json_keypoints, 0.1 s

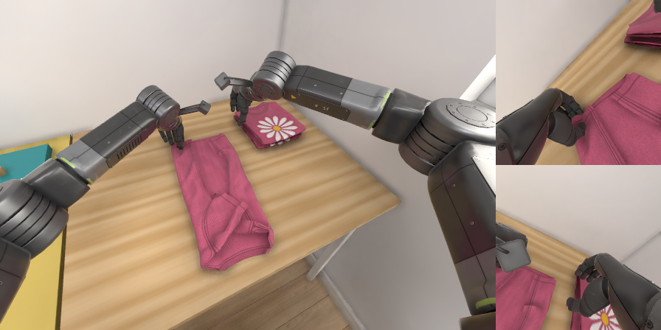R 703 -95 115, 15 16 -98, 98 11 16, 47, tips 15 16 124, 21 77 126, 4 78 126, -13 78 122, -28 80 110. L 711 88 14, -3 0 -100, -100 -9 3, 13, tips 15 -36 122, 21 -63 124, 4 -66 124, -13 -63 122, -28 -65 109. Base. Camera 164 -16 480, 67 -14 -73, -18 -98 3
{"right": {"points": [685.0, -114.1, 231.9, 670.0, -98.9, 109.2, 735.2, -91.6, 120.1], "thumb": [14.9, 16.1, 124.4], "index": [20.7, 77.3, 125.9], "middle": [3.6, 78.0, 125.7], "ring": [-12.8, 78.3, 121.7], "little": [-27.6, 80.5, 109.6]}, "left": {"points": [714.6, 88.8, 134.4, 694.1, 86.7, 15.0, 727.3, 89.7, 13.9], "thumb": [15.4, -35.7, 121.7], "index": [20.8, -62.5, 124.2], "middle": [3.8, -65.5, 124.1], "ring": [-12.5, -63.5, 121.6], "little": [-27.6, -65.3, 109.2]}, "base": [0.0, 0.0, 0.000]}

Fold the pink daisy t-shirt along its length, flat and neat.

{"right": {"points": [684.8, -114.2, 232.3, 669.7, -99.1, 109.6, 735.2, -91.8, 120.6], "thumb": [15.0, 15.9, 124.4], "index": [20.7, 77.4, 125.9], "middle": [3.6, 78.1, 125.7], "ring": [-12.8, 78.5, 121.7], "little": [-27.5, 80.7, 109.5]}, "left": {"points": [712.5, 89.5, 131.1, 698.7, 88.2, 11.5, 718.6, 90.0, 10.8], "thumb": [17.6, -54.8, 114.5], "index": [20.8, -51.6, 120.9], "middle": [3.8, -58.9, 122.6], "ring": [-12.5, -62.0, 121.5], "little": [-27.5, -64.0, 109.2]}, "base": [0.1, 0.0, 0.000]}
